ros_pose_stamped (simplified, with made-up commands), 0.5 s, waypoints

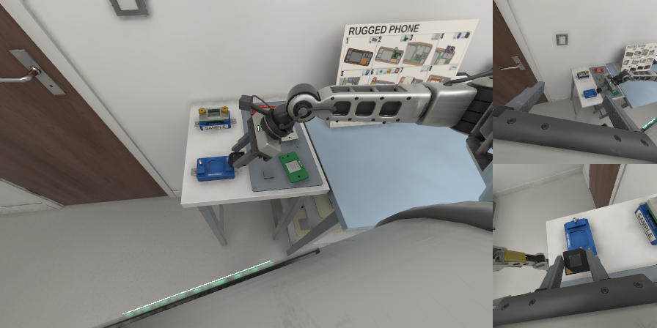R 388 -83 944, 13 64 -76, 98 -20 0, 43. L 259 258 1410, 71 -40 -58, -55 -83 -10, 110. Base. Head -17 56. Camera 108 -21 1330, 53 -17 -83, -30 -95 0
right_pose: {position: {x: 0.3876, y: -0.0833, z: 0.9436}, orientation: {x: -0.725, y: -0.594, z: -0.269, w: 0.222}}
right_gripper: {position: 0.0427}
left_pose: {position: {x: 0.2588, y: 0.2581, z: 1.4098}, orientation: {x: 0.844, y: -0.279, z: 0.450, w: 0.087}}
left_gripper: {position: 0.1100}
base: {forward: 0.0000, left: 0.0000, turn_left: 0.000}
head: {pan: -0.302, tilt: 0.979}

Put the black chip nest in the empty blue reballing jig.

right_pose: {position: {x: 0.4154, y: -0.0225, z: 0.9233}, orientation: {x: -0.725, y: -0.594, z: -0.271, w: 0.221}}
right_gripper: {position: 0.0327}
left_pose: {position: {x: 0.2587, y: 0.2581, z: 1.4098}, orientation: {x: 0.844, y: -0.279, z: 0.450, w: 0.088}}
